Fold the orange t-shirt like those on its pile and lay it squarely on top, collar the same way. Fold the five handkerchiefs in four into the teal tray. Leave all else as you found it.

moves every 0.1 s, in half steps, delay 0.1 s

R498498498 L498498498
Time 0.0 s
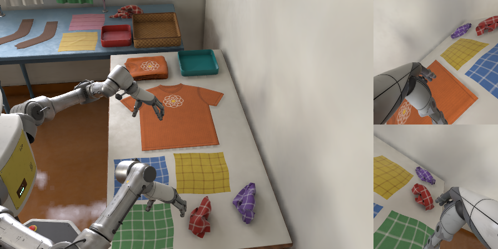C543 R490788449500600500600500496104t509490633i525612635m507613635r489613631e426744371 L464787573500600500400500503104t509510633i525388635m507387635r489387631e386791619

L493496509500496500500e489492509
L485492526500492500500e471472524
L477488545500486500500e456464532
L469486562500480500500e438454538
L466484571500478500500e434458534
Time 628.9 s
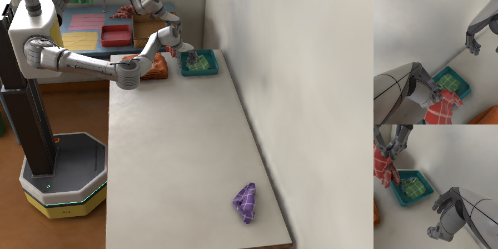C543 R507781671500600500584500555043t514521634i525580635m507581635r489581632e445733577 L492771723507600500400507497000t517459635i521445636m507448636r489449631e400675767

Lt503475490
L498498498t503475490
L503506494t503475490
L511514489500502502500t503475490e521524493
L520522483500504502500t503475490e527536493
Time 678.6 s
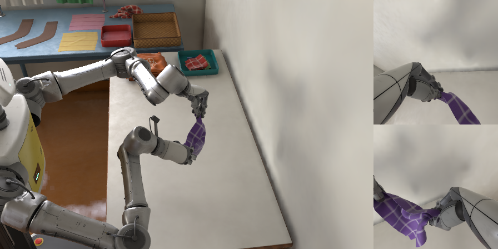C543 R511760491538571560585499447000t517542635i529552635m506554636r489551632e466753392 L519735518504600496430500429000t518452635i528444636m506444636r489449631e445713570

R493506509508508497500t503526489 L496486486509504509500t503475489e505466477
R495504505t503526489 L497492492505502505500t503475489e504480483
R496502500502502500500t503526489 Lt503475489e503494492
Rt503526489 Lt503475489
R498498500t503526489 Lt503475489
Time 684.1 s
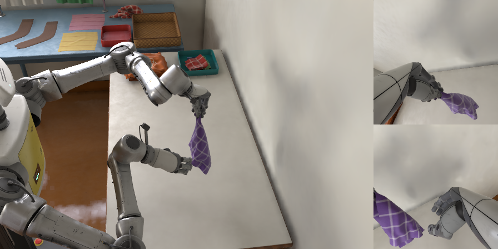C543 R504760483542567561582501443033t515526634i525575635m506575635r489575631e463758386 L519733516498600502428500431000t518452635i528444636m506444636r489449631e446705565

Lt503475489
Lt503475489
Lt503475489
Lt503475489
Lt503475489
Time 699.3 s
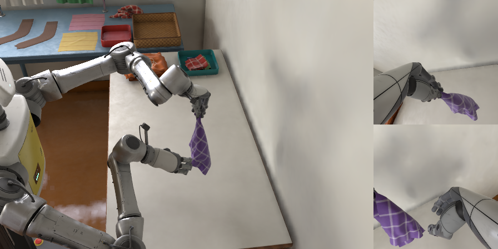C543 R504760483542567561582501443033t515526634i525575635m506575635r489575631e463758386 L519733516498600502428500431000t518452635i528444636m506444636r489449631e446705565

R500500498500492498500t501510498i500496499m500498499 L492496501500512498500t503475489e492488513
R504502498500488500500t500501500i500498500m500499500 L490496503500520498500t503475489e483474524
R506502497502486500500t500506499i500497500m500498500 L486494504500524498500t503475489e478470531
R506502499502484500500t499496501i500501501m500500501 L484494504500526498500t503475489e476472531
R506502497500484500500 L486494504500528498500t503475489
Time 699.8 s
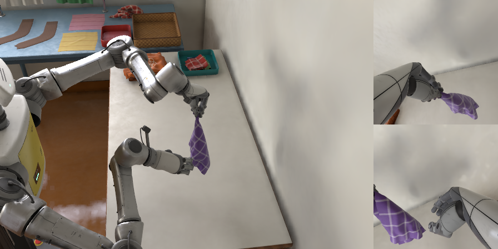C543 R505760483537566565587500450025t516532634i525572635m506573635r489573631e462757381 L517733517499600502419501442000t518452635i528444636m506444636r489449631e443700571

R506500497502484498500 L488494503500528498500t503475489
R506500497502484498500 L486496504498526496500t503475489
R506502497502484500500 L486496504498526496500t503475489
R504502500502486500500 L486494504500526498500t503475489
R506502499500486500500 L486494502500526498500t503475489
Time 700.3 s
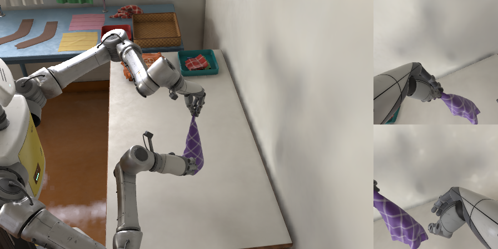C543 R507761483527566570593500464028t515529634i525573636m506573636r489573631e459757374 L515732518503600502407503464000t518452635i528444636m506444636r489449631e437699579

R506502497500484500500 L486496502500526498500t503475489e487518524
R506502497502484498500 L486496502500526498500t503475489
R506502497502484498500 L486496502500526498500t503475489
R504502498502484500500e494488481 L486496502498526496500t503475489
R504502498502486500500 L486496504498526498500t503475489
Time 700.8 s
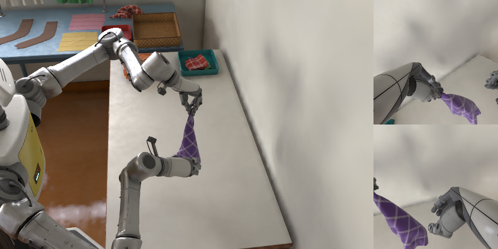C543 R509762483517565574598500478028t515529634i525573636m506573636r489573631e457756368 L512731518505600502401505489000t518452635i528444636m506444636r489449631e432702586

R504502500502486500500 L486496502500528498500t503475489
R506502499502484500500 L488496501500528498500t503475489
R506502497500484498500 L488498501498526498500t503475489
R504502498500484500500 L486496502498526498500t503475489
R504502500502484500500 L486496500498526500500t503475489
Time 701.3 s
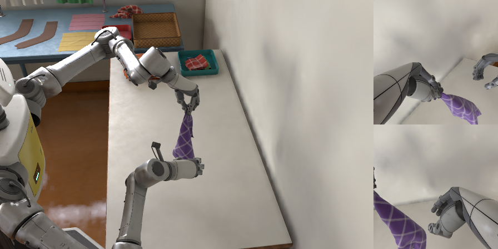C543 R510763483506565576600499493028t515529634i525573636m506573636r489573631e456753364 L509731519508600499401508514000t518452635i528444636m506444636r489449631e427704592

R506502499504486500500 L486496502500526500500t503475489
R506504499504486501500 L486496502500526498500t503476489
R504502500502484502500 L486496500498526498500t503476489
R504502501502484502500 L486496502498526500500t503476489
R504502501502486500500 L486496502500528500500t503475490
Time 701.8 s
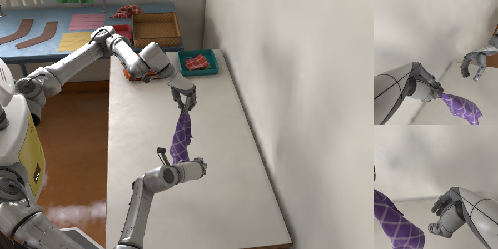C543 R512765483494563578600500508028t515529634i525573636m506573636r489573631e455750361 L505730519508600497408509538000t518452635i528444636m506444636r489449631e423706597

R504502501502486500500 L488498499500528498500t503475490i493516494
R504502501504484501500 L488496499498526498500t503475490
R506502501504484501500 L488496501498526500500t503476489
R504500503502486500500e510466503 L488498503500526500500t503475489
R505504505502486500500 L490500503500526500500t503475489
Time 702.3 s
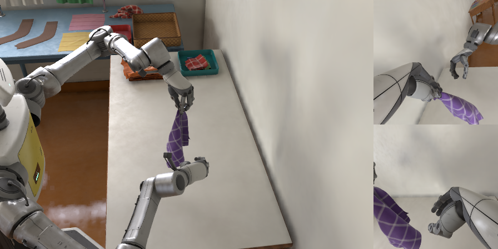C543 R513766484482560578597501522028t515529634i525573636m506573636r489573631e456745360 L502730519508599494421510560000t518452635i525442637m506445636r489449631e420707599

R505502505502486502500 L490498501498526500500t503474489i496518493
R505502505502484502500 L490496501500526500500t503474489
R504502503502484500500 L488498499502526502500t503474489e505498495
R504502503502486500500 L490496499502526502500t503474489
R505502505502486502500 L492496499502526502500t503474489
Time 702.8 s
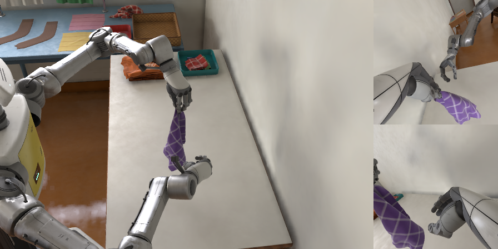C543 R514767485470558575593501537028t515529634i525573636m506573636r489573631e459735361 L500730519507600493438510578000t518453635i521441637m506446635r489449631e420708600

R505502507500486502500 L492496499504526501500t503474489
R505502507500486500500e515484526 L492498499504526503500t503474489
R503500508502486500500e513506527 L492498499504526503500t503474489
R503502508502484500500e511526527 L492496499504526501500t503474489
R501504508502484500500 L492496497504526501500t503474489
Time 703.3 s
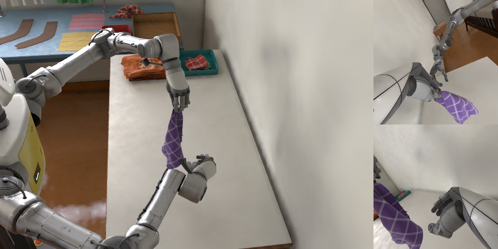C543 R516768487459556572587501549028t515529634i525573636m506573636r489573631e462729367 L498729519503600495460506591000t518454635i521441637m506447635r489449631e423708597

R501502508502484502500 L492498497502526502500t503474489
R503500508502484502500 L492496499502526502500t503474489
R503502510502484500500 L492496499504526501500t503474489i500519493
R503502510502486500500 L494496499504526501500t503474489
R503504508502486502500 L494498499504526501500t503474489
